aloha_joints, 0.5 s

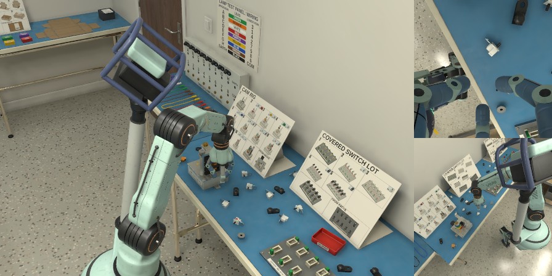R joints -53 9 107 -10 58 86, 263 336 176, 0 -1 -100, 88 -48 1, 35, tips 0 -26 147, 22 13 146, -22 12 146. Torso joints 189. Base. Camera 88 -1042 1284, 7 83 -55, 100 -9 -1
[-0.916, 0.164, 1.861, -0.180, 1.014, 1.509, 0.25, 0.000, -0.026, 0.147, 0.022, 0.013, 0.146, -0.022, 0.012, 0.146, 0.189, 0.000, 0.000, 0.000]

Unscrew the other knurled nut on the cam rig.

[-1.118, 0.318, 1.562, -0.178, 1.186, 2.278, 0.25, 0.000, -0.026, 0.147, 0.022, 0.013, 0.146, -0.022, 0.012, 0.146, 0.189, 0.000, 0.000, 0.000]
